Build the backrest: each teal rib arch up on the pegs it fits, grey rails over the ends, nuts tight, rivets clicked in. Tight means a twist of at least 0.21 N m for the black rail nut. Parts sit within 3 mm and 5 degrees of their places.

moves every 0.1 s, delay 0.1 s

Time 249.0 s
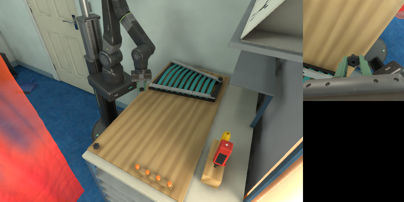C542 R491664459499600499405499469028e451535505

R523498548501455500500
R521498546501458500500
R519498541501463499500
R515498531501472499500
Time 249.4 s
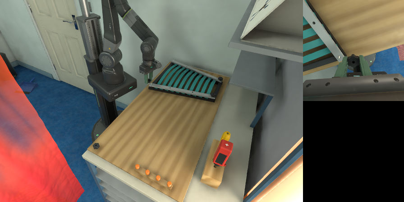C542 R500663479499600499442499418028e449534511

R510498521501481500500
R506499510501490500500
hold
hold
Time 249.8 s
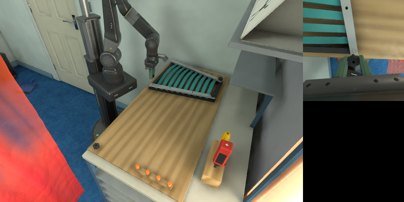C542 R504663486500600499464499407028e450534512

hold
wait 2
R499500499
R499500498
hold
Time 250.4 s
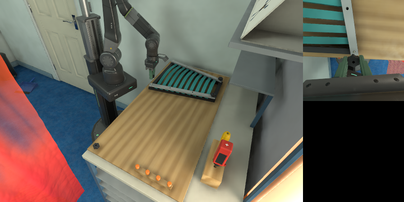C542 R504663486500600500464500407028e450534512

hold
R500500500
hold
R500505500
R500515500
R500521500
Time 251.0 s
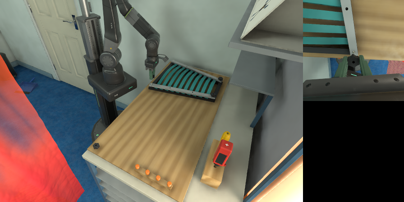C542 R504664486500600500464500407028e453535512

R500520500
R499516500
R499511499
R499507499
